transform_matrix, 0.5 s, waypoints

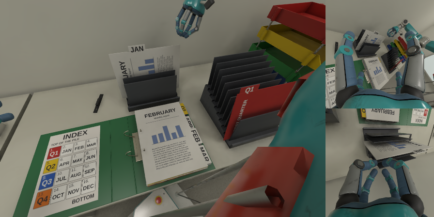R 508 -470 998, 5 45 -89, 94 28 20, 19, tips 0 -16 123, 16 0 123, 0 16 123, -16 0 123. L 451 90 1074, 31 -93 -18, 6 -17 98, 126, tips 0 73 123, 73 0 123, 0 -73 123, -73 0 123. Base. Head -40 52. Camera 134 -48 1214, 47 -40 -79, -64 -77 0
right matrix: -0.338 0.940 0.053 0.508 0.847 0.280 0.452 -0.470 0.410 0.197 -0.891 0.998; gripper: 0.019; thumb: 0.000 -0.016 0.123; index: 0.016 0.000 0.123; middle: 0.000 0.016 0.123; ring: -0.016 0.000 0.123
left matrix: 0.950 0.061 0.307 0.451 0.313 -0.171 -0.934 0.090 -0.005 0.983 -0.182 1.074; gripper: 0.126; thumb: 0.000 0.073 0.123; index: 0.073 0.000 0.123; middle: 0.000 -0.073 0.123; ring: -0.073 0.000 0.123
base: 0.000 0.000 0.000
head: -0.698 0.906

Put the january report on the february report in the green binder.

right matrix: -0.345 0.937 0.049 0.510 0.850 0.290 0.440 -0.446 0.398 0.194 -0.896 0.946; index: 0.017 0.000 0.123
left matrix: 0.950 0.061 0.307 0.450 0.313 -0.171 -0.934 0.090 -0.004 0.983 -0.182 1.074
